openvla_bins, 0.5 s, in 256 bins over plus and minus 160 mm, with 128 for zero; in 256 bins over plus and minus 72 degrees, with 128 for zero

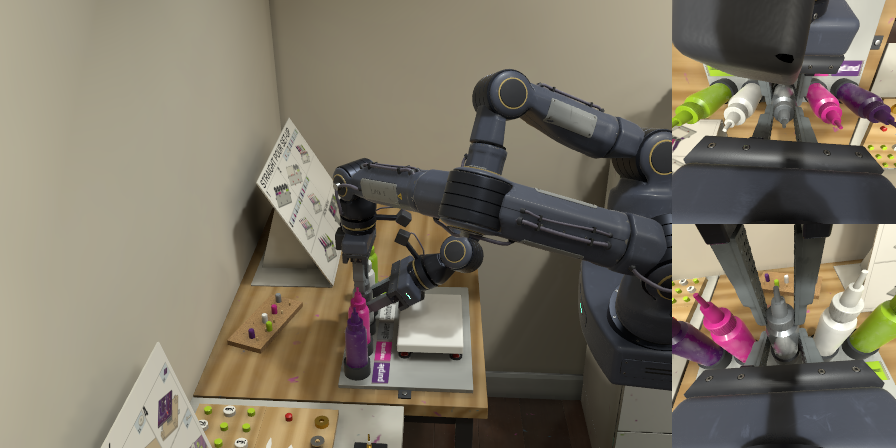R 60 158 1532, -81 45 38, 14 -48 87, 40. L 51 114 1509, 6 88 48, -21 48 -85, 28. Base. Camera 951, -6 -88 -48

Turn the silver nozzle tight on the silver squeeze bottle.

128 128 128 128 128 128 120 128 128 128 128 128 128 90 128 128 128
